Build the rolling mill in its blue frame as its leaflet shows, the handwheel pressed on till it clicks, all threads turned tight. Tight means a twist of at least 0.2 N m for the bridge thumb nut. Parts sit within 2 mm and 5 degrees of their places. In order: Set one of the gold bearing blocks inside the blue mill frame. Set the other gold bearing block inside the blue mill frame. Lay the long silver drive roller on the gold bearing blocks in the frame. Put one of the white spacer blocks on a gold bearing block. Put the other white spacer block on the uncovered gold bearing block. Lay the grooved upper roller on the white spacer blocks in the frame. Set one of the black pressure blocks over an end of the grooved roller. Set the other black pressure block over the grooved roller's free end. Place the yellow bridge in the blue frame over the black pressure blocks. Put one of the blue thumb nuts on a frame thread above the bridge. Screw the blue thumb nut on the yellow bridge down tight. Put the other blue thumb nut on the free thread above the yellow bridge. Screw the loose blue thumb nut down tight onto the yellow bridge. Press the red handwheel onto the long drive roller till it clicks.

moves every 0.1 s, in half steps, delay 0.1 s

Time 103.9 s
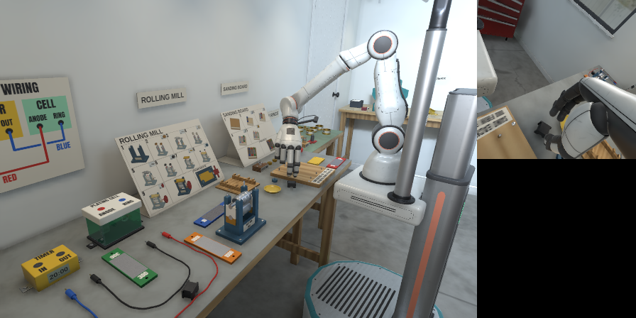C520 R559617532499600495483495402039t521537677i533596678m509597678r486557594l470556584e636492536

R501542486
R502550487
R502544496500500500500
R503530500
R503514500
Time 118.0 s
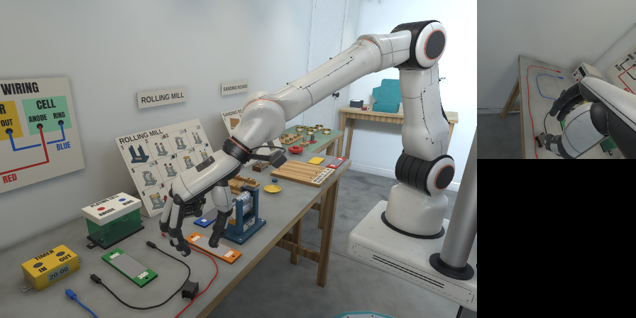C520 R481596375496600497404496472039t521537677i534596678m509597678r486557594l470555585e604497427

R486534512501534502500
R485536510503534503500
R485538510503534503500
R486542512501536502500
R486540512501534502500
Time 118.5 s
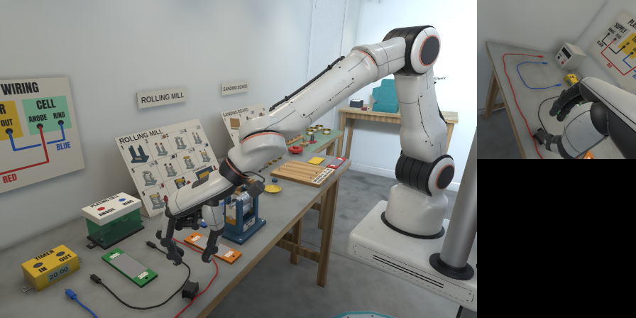C520 R476605378495600499400495500039t521537677i534596678m509597678r486557594l470555585e598500422

R488538508501530502500
R494534505503520500500
R497528505503512500500
R500514503501506502500
hold
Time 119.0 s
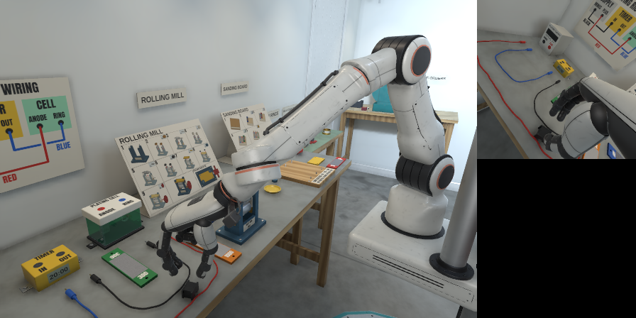C520 R473615380496600501403495526039t521537677i534596678m509597678r486557594l470555585e591505417

R503498500
hold
R501502502
R498520507500502500500
R498542513500504500500
